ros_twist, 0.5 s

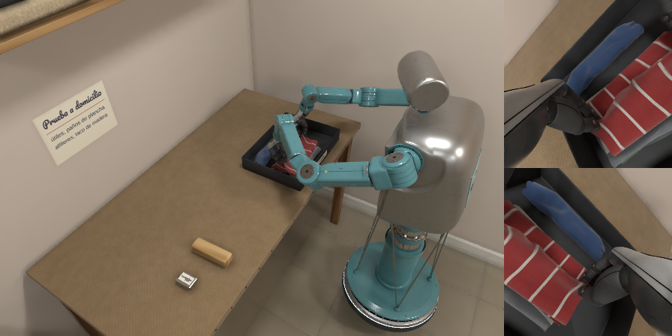R 586 -112 879, -41 0 -91, 91 0 -41, 0, tips 15 41 123, 22 53 125, 5 52 124. L 583 97 878, -41 0 -91, -91 0 41, 0, tips 16 -37 126, 22 -49 125, 4 -48 125. Base. Camera -50 1203 2006, 43 -59 -68, -84 -55 -6

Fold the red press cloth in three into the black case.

right_twist: {linear: {x: 0.035, y: 0.000, z: -0.030}, angular: {x: -0.01, y: 0.12, z: 0.00}}
right_gripper: {position: 0.000}
right_thumb: {thumb_x: 0.000, thumb_y: 0.000, thumb_z: 0.000}
right_index: {index_x: 0.000, index_y: 0.000, index_z: 0.000}
right_middle: {middle_x: 0.000, middle_y: 0.000, middle_z: 0.000}
left_twist: {linear: {x: 0.034, y: 0.001, z: -0.029}, angular: {x: 0.01, y: 0.13, z: 0.00}}
left_gripper: {position: 0.000}
left_thumb: {thumb_x: 0.000, thumb_y: 0.000, thumb_z: 0.000}
left_index: {index_x: 0.000, index_y: 0.000, index_z: 0.000}
left_middle: {middle_x: 0.000, middle_y: 0.000, middle_z: 0.000}
cmd_vel: {linear: {x: 0.000, y: 0.000}, angular: {z: 0.000}}
